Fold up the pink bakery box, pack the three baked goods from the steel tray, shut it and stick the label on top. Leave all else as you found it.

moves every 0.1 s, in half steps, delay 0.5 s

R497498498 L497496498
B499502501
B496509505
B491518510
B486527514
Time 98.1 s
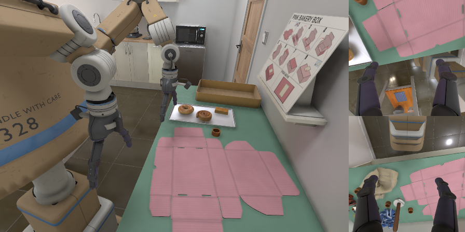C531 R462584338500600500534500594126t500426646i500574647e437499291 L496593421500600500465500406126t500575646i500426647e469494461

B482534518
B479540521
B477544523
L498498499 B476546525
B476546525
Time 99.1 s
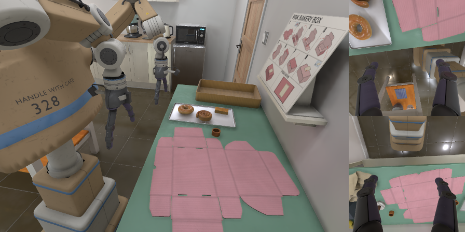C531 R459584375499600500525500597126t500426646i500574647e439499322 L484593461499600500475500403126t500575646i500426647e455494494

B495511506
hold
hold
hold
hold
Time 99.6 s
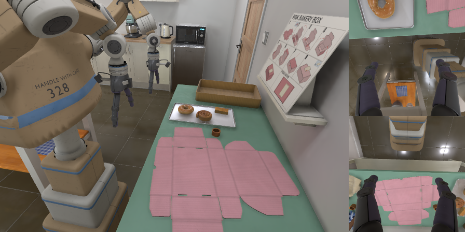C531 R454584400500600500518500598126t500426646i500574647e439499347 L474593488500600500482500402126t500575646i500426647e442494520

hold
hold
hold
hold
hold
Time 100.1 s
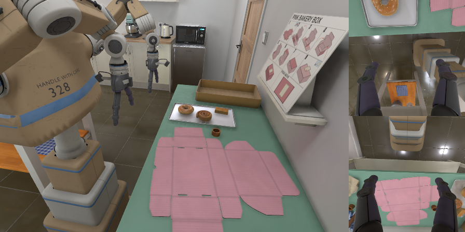C531 R454584402499600500517500598126t500426646i500574647e438499351 L473593490500600500482500402126t500575646i500426647e440494524

L498496503500496500500
L499492509499490497500
L499490513499482495500
L502486517499476495500e481496512
L501484522497468494500e475496515
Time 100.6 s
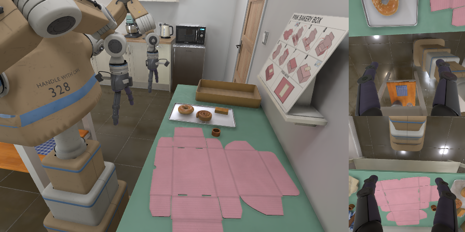C531 R454584402500600500517500598126t500426646i500574647e438499351 L473593490500600500482500402126t500575646i500426647e440494524

L503482527495460492500e467498520
L501482531493454491500e461504526
L500482532492450490500e458508529
L497484533489444491500e454512531
L494486529486438492500e453516533
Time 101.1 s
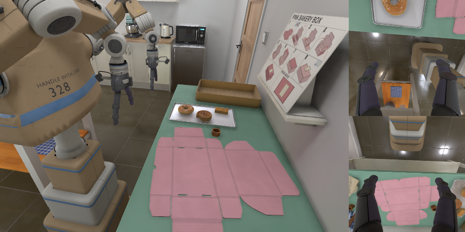C531 R454584402499600500517500598126t500426646i500574647e438499351 L474592494503600499497499400126t500575646i500426647e437494527

L494488526481434493500e451524536
L492492521477434496500e453532537
L492496514474432496500e454540535
L492500505470430499500
L494504494466430503500
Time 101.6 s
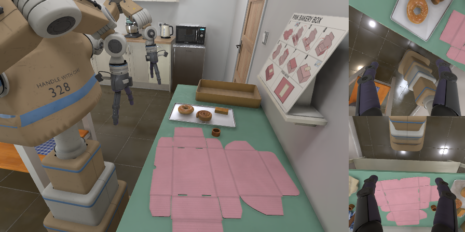C531 R454584402499600500517500598126t500426646i500574647e438499351 L474588502512599493541489409126t500575646i500426647e425495534

L498508483462432505500e471560534
L500510472461436507500e483570529
L503508460459440511500e492574525
L506506450457444514500e501570519
L509504438457448519500e514570515
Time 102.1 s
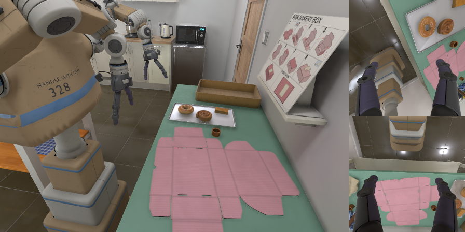C531 R454584402499600500517500598126t500426646i500574647e438499351 L474587506523595480585471456126t500575646i500426647e412505544

L511500430457452521500e528568507
L511494425461456523500e535556504
L511490423464462525500e544546500
L508486423468466527500e551536495
L507482425473468526500
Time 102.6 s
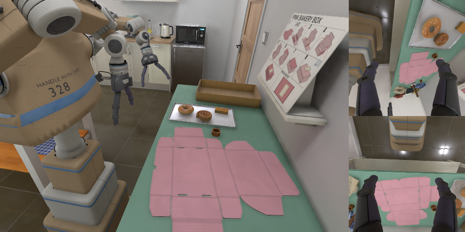C531 R454584402499600500517500598126t500426646i500574647e438499351 L475590497530587461595476518126t500575646i500426647e407522551

L504480430479472527500
Re500502504 L502478437482474527500e556502484
L501478443488474525500e550488483
L502476450493472524500e551476481
L500478461497472521500e544472480
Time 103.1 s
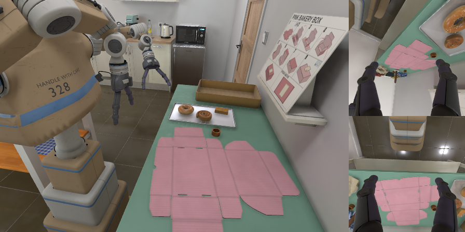C531 R454584402500600500517500598126t500426646i500574647e438499351 L478589477528578445583509554126t500575646i500426647e417535552

L501482470499472518500e534466481
L502482480502474517500e530460481
L503482488504474514500e525460482
L504482493505472512500e519458483
L505484499506472510500e514458485
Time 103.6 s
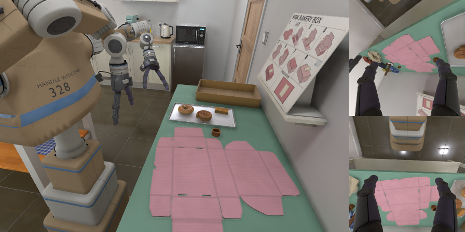C531 R454584402500600500517500598126t500426646i500574647e438499351 L479584462524578442563533570126t500575646i500426647e431535547

L505484503505476508500e506460485
L505484508504476505500e501462487
L505486508505478503500e502466489
L505486508503482502500e502474489
L503488506503486502500e500480493
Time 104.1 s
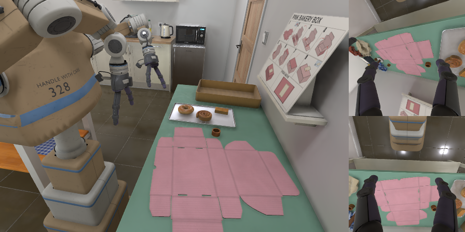C531 R454584402499600500517500598126t500426646i500574647e439499351 L481580459527583450539538584126t500575646i500426647e438525542

L501490505502488501500e497482494
L500494504502490501500
hold
hold
hold
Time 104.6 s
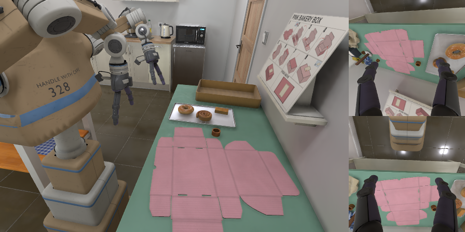C531 R454584402499600500517500598126t500426646i500574647e438499351 L483577461532585459521536591126t500575646i500426647e439515539

hold
L497496498
L495494497
L493494496
hold
L497496498
hold
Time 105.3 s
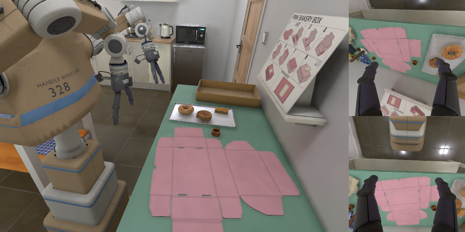C531 R454584402499600500517500598126t500426646i500574647e438499351 L483577463534586462515535592126t500575646i500426647e438513538

R503500495501500498500t500505500i500494500 L503500495t500495500i500506500
R530512473503498490500t500512500i500488500 L531520479t500488500i500512500
R562526450506498482500t500511500i500489500 L563542460499500502500t500488500i500512500
R580536435506496478500t500509499i500490499 L581556448t500490500i500509500
R580536435506496478500t500507500i500489500 L581556448499500502500i500504500
R579534437507496476500t500506500i500489500 L579556452497500501500t500502501i500505501e564520442
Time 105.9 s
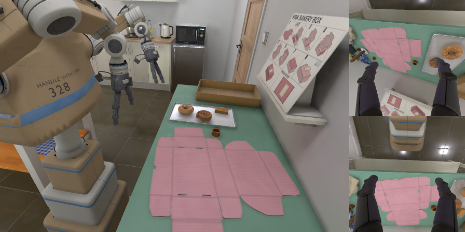C531 R454584402499600500517500598126t500426646i500574647e438499351 L483576462534586462515535592126t500575646i500426647e438512538

R577532441507496476500t500506500i500488500 L577554455497500501500t500491502i500523501e560522438
R578534439507496476500t500507500i500489500 L581556453t500499499i500501499e559526431
R578534439507498476500t500507500i500489500 L580556450497502501500t500488500i500516500
R579536437507498476500t500508500i500495500e503534448 L580556450t500504499i500489499
R580536438508496475500t500508500i500495500 L582556451497500501500
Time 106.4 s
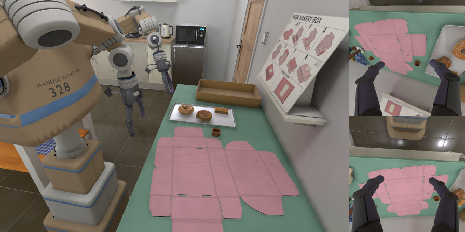C531 R470591390513599504515494599099t500441646i500557647e442503340 L499587453532587461515536592102t500559646i500441647e452513527

R580534438508496475500t500508500 L582556451t500506499
R579534437507496476500t500499500i500495500 L580554450497500501500i500495499
R579534437507496476500t500511499i500478496 L580554450
R577532441507498476500t500505499i500493499e498550464 L575550456498500499500
R579532440508498475500t500503500i500506500e501560470 L549532468
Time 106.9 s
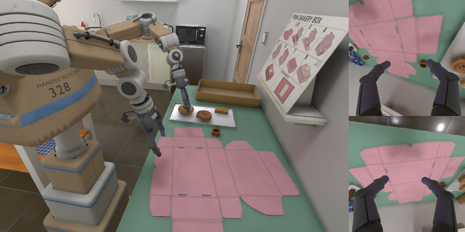C531 R492601375532594511510486598072t500452646i500541647e443511325 L520603441529587460515538591082t500552647i500454648e467521509

R580532443507496476500e497574470
R582534439506496474500i500508501e499578478
R581534441506496474500
R581534441508496475500 L497496501
R577534443507496476500
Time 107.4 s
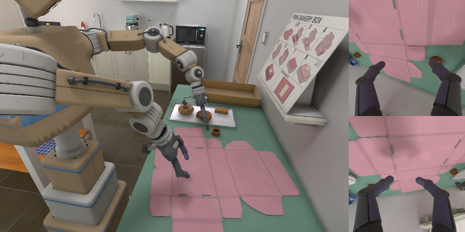C531 R513611359550585517503479598046t500464646i500526645e443524313 L541618428527587458515539591099t500558646i500442647e475536483

R552520463506498482500
R518502490
R501494503
hold
hold
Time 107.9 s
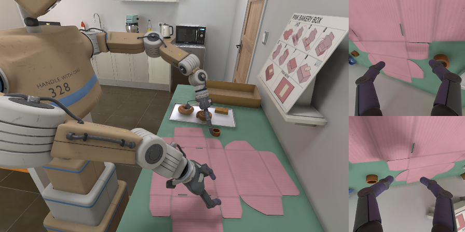C531 R535620343565572523495473596060t500462646i500538647e442541309 L543619426528586458515539591100t500558646i500442647e475538480

hold
hold
R494494503
R491492504 L492498505
hold
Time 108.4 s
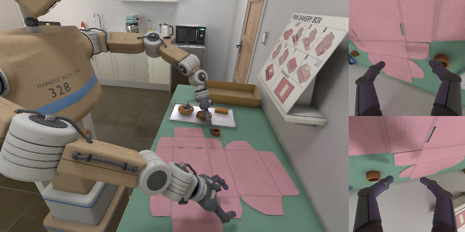C531 R542623338570566526492472596060t500462646i500538647e443549311 L544619426528586458515539591100t500558646i500442647e475538480

hold
R497496501
hold
R496500502498500499500 L495500501
R495520504497504494500 L493518500498500499500
R495540504497508489500 L494538499499500497500
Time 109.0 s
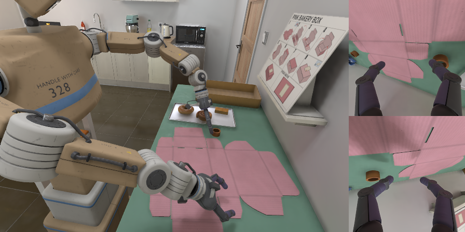C531 R542623338570566526492472596060t500462646i500538647e443548311 L543620427528586458515539591100t500558646i500442647e475538480

R494550506496510486500 L494548499500500496500
R494546506495508488500 L491544495500500496500
R489536507499504495500 L489534496500500500500
R484522507502498504500 L485522494500500504500
R480508507505492512500 L483510493
R480496507504488516500 L478502494
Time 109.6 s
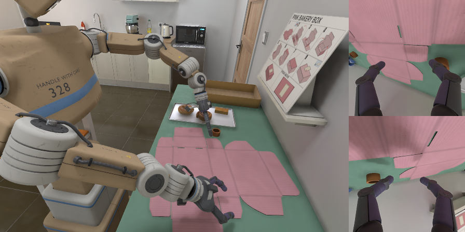C531 R542627339573564523493473596060t500462646i500538647e442552312 L543624426528586458515540591100t500558646i500442647e475541480

R475496506505488519500 L478502498499500506500
R472496504507488520500t500499500 L479502504498502511500
R466496506506486525500 L479502508498504511500
R462496505507484527500 L475500511500504512500
R457496510506486529500 L471500513500504516500t500503499
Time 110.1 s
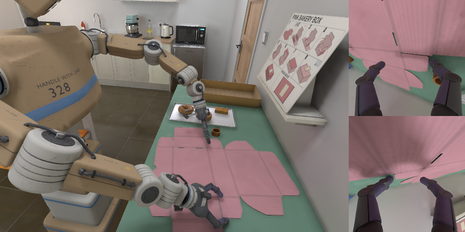C531 R540636340575563522494474596059t500462646i500538647e442558313 L541632425528586458515539591100t500559646i500442647e474547478

R454496510505488531500t500498500 L472500512499504518500
R453496509505492531500 L470500512500504516500t500504499
R453496509505498531500 L468500511499504513500
R451496513505504531500t500497501 L462500513499506509500t500504500
R450498515502506532500 L459500511498506503500
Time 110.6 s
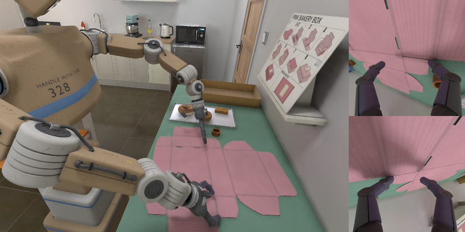C531 R533635342558574534488467594059t500462646i500538647e442553312 L537632426522588458515540591098t500556646i500442647e474546479

R451498513503506534500 L459500511499506502500t500504500e501486531
R449500512504506537500 L459502511499506502500
R448500509504506525500 L460502509499506502500
R444500509503506511500 L460502509498504503500
R440500507502506504500t500496501 L459502506498504503500t500502500
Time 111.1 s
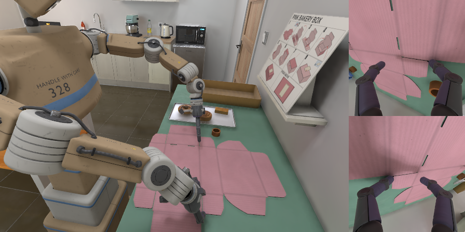C531 R522634344536585539493460592059t500462646i500538647e444548314 L531632428510590458514541590099t500558646i500442647e475544480

R443500506502506501500 L460502504499506502500
R445500507502506501500t500496500 L460502504499506502500
R449502507502506501500 L465502505498504503500
R453502505 L467502504496504502500
R458500505501504503500 L470502503497504501500
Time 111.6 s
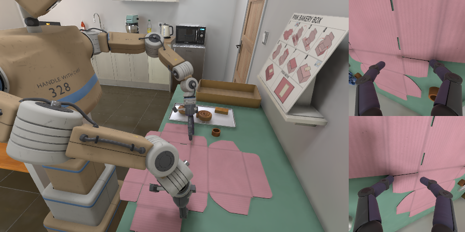C531 R510634347519590540507458591059t500462646i500538647e444544313 L522632430508590457519541589101t500559646i500442647e474540489

R463500504501504503500 L471502502499504502500t500501500
R468500502502504501500 L477500500
R486492492 L488488500
R503484483503500499500 L497474498497504501500
R518478469511498485500t500499500 L489472487498526492500t500499501
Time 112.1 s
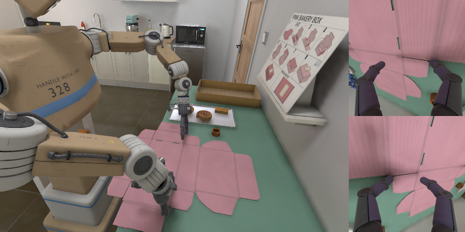C531 R498634349521590539511458590060t500462646i500538647e438542301 L514632431506590457524541588101t500559646i500442647e473539494

R523476460520496474500t500502500 L472478477501550482500t500499500
R514482469515496479500 L457486466504562474500t500499500
R504490486t500502500 L455486462502566473500
R498496499501500498500 L453492465501566475500
Re506494506 L455498466501564475500
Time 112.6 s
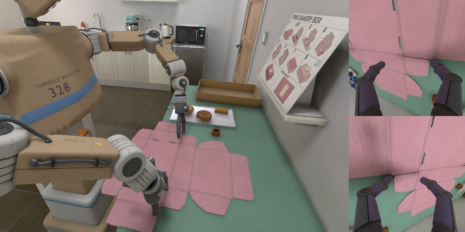C531 R493632347521589539513458590062t500459646i500538647e434542297 L510630431504590457526541587102t500560646i500442647e473537497

L452504467503564476500e505506473
L450508463503566476500e505512468
L450512463502566478500e504506461
L450514463503566479500e504508454
L450514463503566479500e505510456
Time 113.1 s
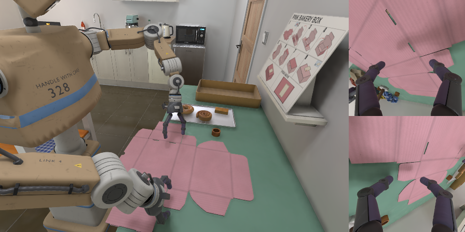C531 R497629341531582548505448586060t500461646i500538647e428543290 L501626423500590457574529561100t500559646i500442647e473532493

L454512468502560478500e502504457
L468508479501538487500
hold
L496500502500502500500
hold
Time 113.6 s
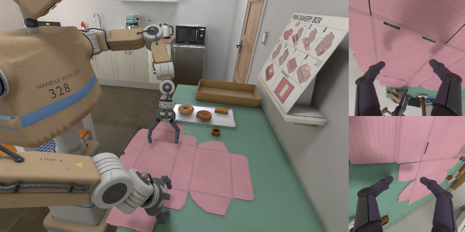C531 R497629341531582548505448586060t500461646i500538647e429542290 L488629413494592460599510507100t500559646i500442647e474532484

hold
hold
hold
L499496502
L501496503
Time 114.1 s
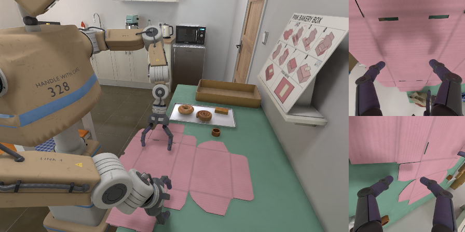C531 R497629341531582548505448585060t500461646i500538647e429542291 L482631409492593463598500479100t500559646i500442647e475533478

hold
L499498502
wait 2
R501498503 L501498503 B499500500
R506498501 L504498500 B497501500
R512496500 L510498499 B493501500
R515494497 L515496497 B490501499
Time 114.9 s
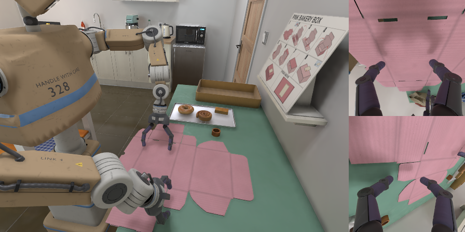C531 R497629341531582548505448585060t500461646i500538647e429542291 L482631409492593463598500479100t500559646i500442647e475533478

R519496495 L520496498 B488501499
R524496495 L522498494 B487502499
R525496496 L524498495 B486502499
R523496497 L523498497 B487502499
R517498498 L517496498 B489501499
R514498496 L514498499 B492501500
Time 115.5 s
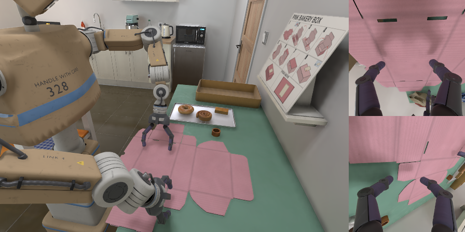C531 R497629342531582548505448585060t500461646i500538647e428542293 L483631409492593463598500479100t500559646i500442647e472533478

R507498500 L507498500 B495501500
L503498499
R499496502
hold
hold
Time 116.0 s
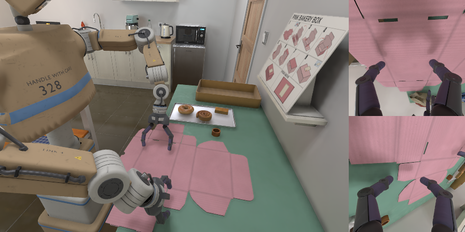C531 R497629342531582548506448585060t500461646i500538647e425543299 L482631409492593463598500478100t500559646i500442647e466534476

hold
R500500504 L502514501499500497500
R505506508 L506530501499500495500
R507508509 L503528502498500487500
R506506506 L498510503496498479500
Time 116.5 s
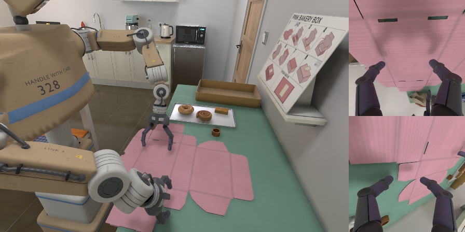C531 R497629342531582548506448585060t500461646i500538647e424543300 L482631409492593463598500478100t500559646i500442647e465534476

R501502505 L491498504494500475500
L488496505494500475500
L488496505495500476500e501514526
R500498504 L491496504495500476500t500499500
R502498520 L494498503
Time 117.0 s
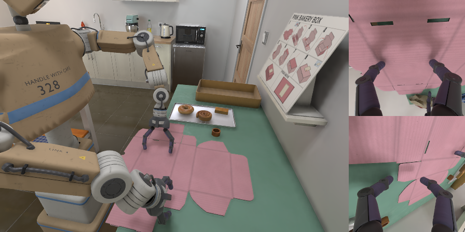C531 R498631342531582548506448585060t500461646i500538647e425545302 L484636409496593463598496478100t500559646i500442647e465537476

R505500535
R506500545
R506498545 L499502502500500500500
R503492534504498498500 L504508500504500516500
R501486519509498496500 L509514501509500533500i500500501
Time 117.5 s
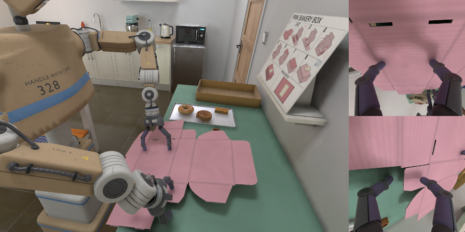C531 R499632343531582548506448585060t500461646i500538647e426545303 L482635409514590458595475479100t500559646i500442646e465538482

R500486507508498498500 L509516501508500537500
R497486505 L507514500509500533500
R498484508t500501500 L503512502506500525500
R498478511 L499508502503498515500t500501500
R502470517 L495510504502500508500i500501500
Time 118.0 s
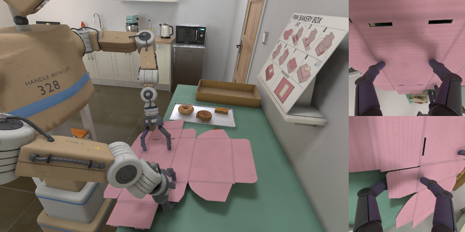C531 R501632352531582548505448585060t500461646i500538647e429547307 L483635409511590459595478479100t500558646i500442646e465538482

R505466526
R508466537
R508468546t500502500 Lt500502501
R508478553 L495510504
R509488556 Lt500503501
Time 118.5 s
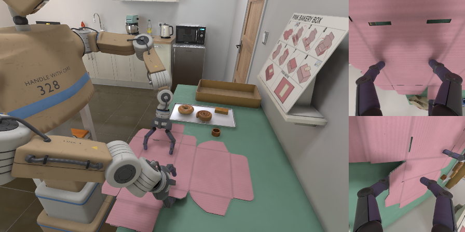C531 R501628354532579552504444583061t500461646i500538647e428546306 L484636408488592464598504479099t500558646i500442647e464541474

R510500554
R510510554 Lt500504500
R508522549t500502499
R508530542
R506538534 Lt500505500
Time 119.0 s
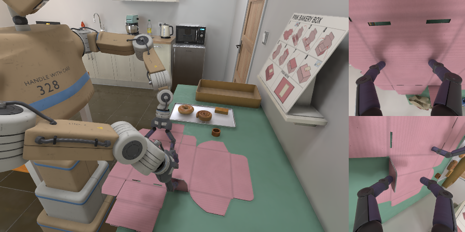C531 R503621364532580552504445583061t500461646i500538647e431542310 L484636408489592464598503478098t500557646i500443647e464541474

R502538524t500501500
R499524513
R499502502 Lt500505500
R494474483t500498501e499480481 Lt500506500
R490450462e490458457
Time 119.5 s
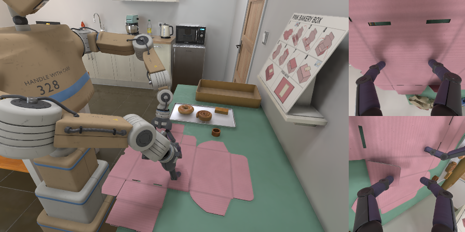C531 R506625377532580552504445583059t500462646i500538647e435546321 L484636408489592463598503478098t500557646i500443647e464541474

R484446440t500498501
R483462427 Lt500506499
R482490420
R482510420 L496508502t500506499
R485510435 L495496504502500501500
